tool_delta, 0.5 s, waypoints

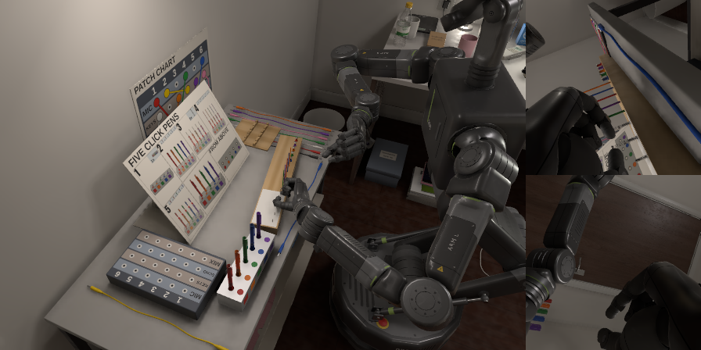R 178 682 766, -87 22 -44, 37 -28 -88, 4, tips 15 33 124, 16 61 125, 6 43 75, -10 40 66, -21 39 60. L 46 858 793, -78 36 52, -55 0 -83, 4, tips 18 -33 106, 18 -61 108, 7 -43 74, -10 -40 66, -21 -39 60. Base. Camera 1695, 0 70 71, 100 0 0

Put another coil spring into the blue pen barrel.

R500500500500500500501t500500500i500500500m500500500r500500500l500501499 L501499501501500500496t499495500i501509500m500500500r500500500l500500500
